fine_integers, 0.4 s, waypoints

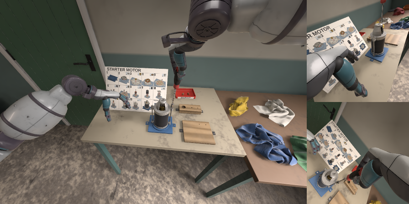R 647 -59 368, 9 -15 -98, 95 32 4, 12, tips 22 36 153, 23 81 154, 9 56 79. L 619 243 126, -18 -25 -95, -81 58 1, 111, tips 21 8 153, 34 -123 155, 9 -124 154. Base. Camera 207 6 610, 72 7 -69, 9 -100 0
64666,-5866,36800,17425,24155,-987,1200,2194,3623,15286,2301,8113,15447,894,5614,7861,61854,24340,12551,13067,-25385,1973,11071,2087,751,15289,3358,-12347,15474,895,-12373,15450,0,0,0

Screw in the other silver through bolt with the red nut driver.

64476,-5693,36812,26479,14213,-2068,42,2695,7918,13387,3108,3999,13563,894,5566,7900,61831,24445,12560,13066,-25298,2146,11153,2063,699,15325,3339,-12363,15475,900,-12356,15450,-9,-34,6
